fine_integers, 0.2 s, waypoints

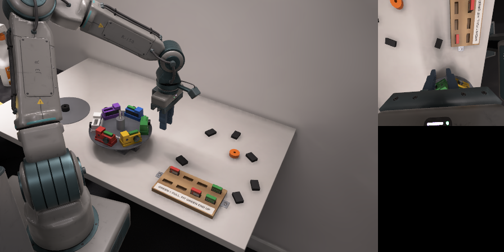R 433 -144 135, -1 1 -100, -97 23 1, 25. Camera -363 -355 759, 78 14 -61, 23 -97 8
43340,-14355,13545,-19425,24673,164,2504

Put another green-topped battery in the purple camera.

40112,-20075,12512,-19446,24710,131,2504
